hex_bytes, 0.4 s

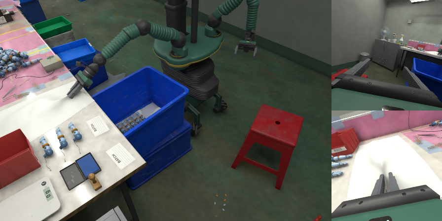R -587 829 982, -68 52 -52, -61 0 79, 16. L 487 851 1352, -36 7 -93, -93 3 37, 110. Base. Camera 1617, -4 71 71, 100 5 0

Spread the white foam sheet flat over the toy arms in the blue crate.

8C3802632800800800D53800800800800800800000800800800
